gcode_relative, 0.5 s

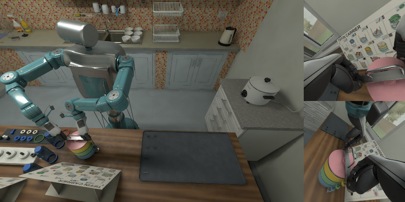R 481 -83 210, 0 0 -100, 43 90 -1, 21, tips 15 28 124, 21 64 125, 4 64 125. L 451 70 211, 0 0 -100, -76 -66 0, 22, tips 15 -28 124, 21 -65 126, 4 -64 125. Base. Camera 773 548 991, -66 -13 -74, -19 98 0

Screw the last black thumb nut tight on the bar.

T1 G91 G1 X-1.7 Y2.3 Z0.8 A-0.2 B0.2 C-46.3 S3.8
T1 M100 (thumb) 0.5 7.3 -2.7
T1 M100 (index) -0.7 -5.3 -1.4
T1 M100 (middle) -0.8 -2.9 -0.7
T2 G91 G1 X-2.6 Y1.2 Z0.0 A-0.1 B0.3 C-46.8 S4.7
T2 M100 (thumb) 0.1 -9.4 -1.7
T2 M100 (index) -0.4 6.4 -1.5
T2 M100 (middle) -0.1 3.6 -0.9
